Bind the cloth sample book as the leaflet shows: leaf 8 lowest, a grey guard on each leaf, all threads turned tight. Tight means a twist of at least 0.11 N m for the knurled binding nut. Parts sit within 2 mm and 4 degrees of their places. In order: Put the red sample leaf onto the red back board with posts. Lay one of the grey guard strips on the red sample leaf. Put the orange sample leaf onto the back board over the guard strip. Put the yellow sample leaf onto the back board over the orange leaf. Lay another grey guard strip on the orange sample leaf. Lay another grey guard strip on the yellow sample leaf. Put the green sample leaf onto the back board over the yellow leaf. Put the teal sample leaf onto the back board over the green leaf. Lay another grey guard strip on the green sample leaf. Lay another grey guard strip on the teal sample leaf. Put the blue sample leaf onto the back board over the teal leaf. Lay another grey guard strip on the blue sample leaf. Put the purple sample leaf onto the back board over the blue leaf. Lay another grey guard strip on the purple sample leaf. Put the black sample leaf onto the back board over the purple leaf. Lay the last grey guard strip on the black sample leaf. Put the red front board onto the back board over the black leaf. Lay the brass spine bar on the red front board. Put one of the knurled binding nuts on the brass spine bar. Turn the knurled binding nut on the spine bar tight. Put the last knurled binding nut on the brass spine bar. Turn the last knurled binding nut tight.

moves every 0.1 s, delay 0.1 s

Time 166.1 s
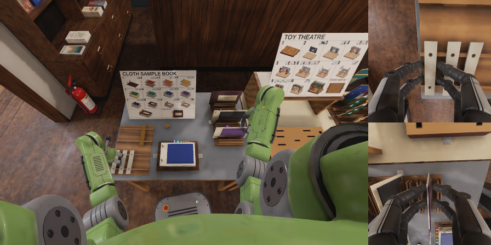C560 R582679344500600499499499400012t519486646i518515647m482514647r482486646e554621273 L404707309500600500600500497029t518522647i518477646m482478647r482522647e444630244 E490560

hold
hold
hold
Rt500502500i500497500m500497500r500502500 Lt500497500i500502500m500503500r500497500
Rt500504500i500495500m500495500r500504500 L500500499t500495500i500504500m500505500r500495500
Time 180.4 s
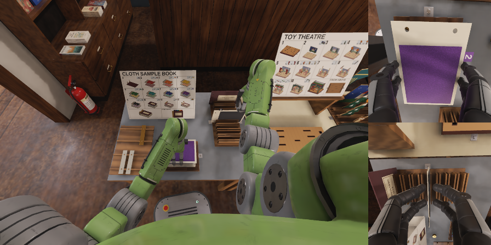C560 R577668371500600500501500400012t519486646i518514646m482514646r482486646e557612297 L491693318500600500500500600124t518570648i518430648m482430648r482570648e455633250 E490560

L497507496
L499509498
L499508499
R499499499 L500505499
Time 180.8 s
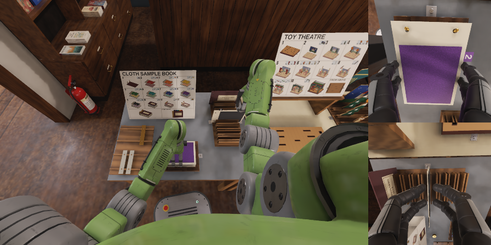C560 R577668371500600500501500400012t519486646i518514646m482514646r482486646e557612297 L491696318500600499500501600124t518570648i518430648m482430648r482570648e455634250 E490560

L499503499
hold
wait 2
L500498499
L499496499
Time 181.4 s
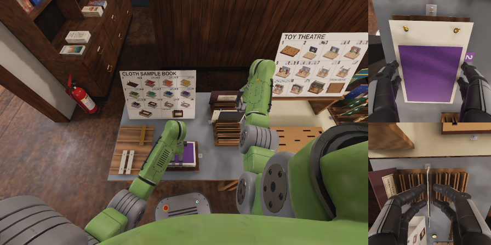C560 R577668371500600500501500400012t519486646i518514646m482514646r482486646e557612297 L491697318500600499500501600124t518570648i518430648m482430648r482570648e455634250 E490560

L499495499
L499495499
hold
L499497499500501499500
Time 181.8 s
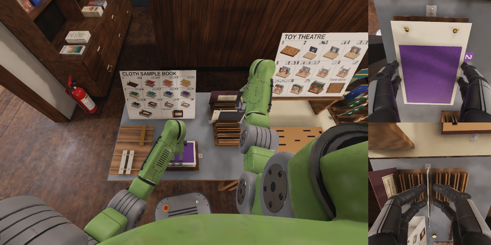C560 R577668371500600500501500400012t519486646i518514646m482514646r482486646e557612297 L491695318500600499500501600124t518570648i518430648m482430648r482570648e455634249 E490560

L499498499500501498500
L499498499500500498500
L499501499
L499503499501500499500
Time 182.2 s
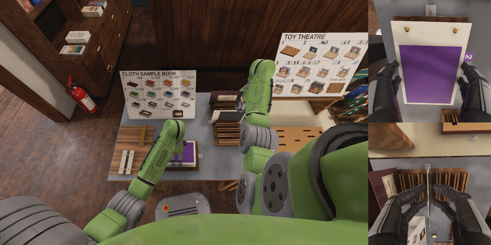C560 R577668371500600500501500400012t519486646i518514646m482514646r482486646e557612297 L491695318502600499500501600124t518570648i518430648m482430648r482570648e455634249 E490560

L499504499
L499503499500500499500
hold
hold
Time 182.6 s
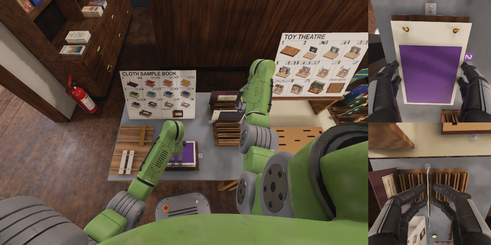C560 R577668371500600500501500400012t519486646i518514646m482514646r482486646e557612297 L491696318503600499500501600124t518570648i518430648m482430648r482570648e454635249 E490560

hold
L499504498i500542504m500542504r500455504
L499507498
L499506499
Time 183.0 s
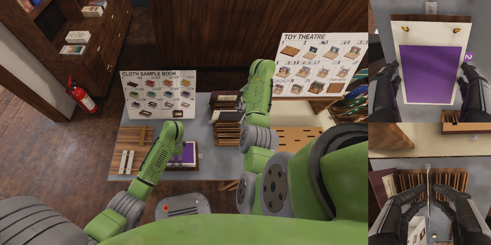C560 R577668371500600500501500400012t519486646i518514646m482514646r482486646e557612297 L490698317503600499501501600124t518570648i518430648m482430648r482570648e454635249 E490560

hold
hold
hold
L499499499t500486504i500521505m500521505r500478505
L499498499t500499500i500500501m500500501r500500501
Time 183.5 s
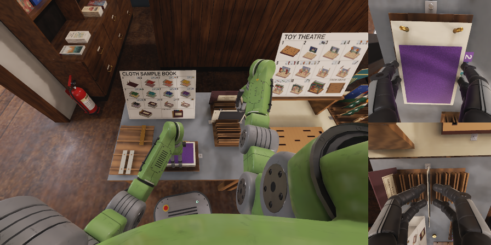C560 R577668371500600500501500400012t519486646i518514646m482514646r482486646e557612297 L490699318503600499501501600125t518570648i518430648m482430647r482570648e454635249 E490560

Lt500501500i500499500m500499500r500501500
Lt500502500i500499500m500499500r500501500
L500498499t500502500i500499500m500499500r500501499
L500496499t500502500i500498499m500498499r500502499
